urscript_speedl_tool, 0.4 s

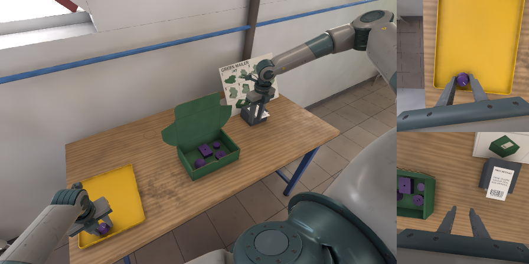R 265 617 718, 1 100 0, 88 -1 47, 40. L -381 739 254, -7 99 9, 79 0 62, 39. Base. Camera 762, -2 70 72, 100 3 0

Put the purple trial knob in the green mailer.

speedl(in_tool([0.000, 0.000, 0.000, 0.00, 0.00, 0.00]), a=5) # right
rq_move(175) # right
speedl(in_tool([0.037, 0.181, -0.136, -0.01, 0.01, 0.06]), a=5) # left
rq_move(196) # left
set_base([0.000, 0.000, 0.000])
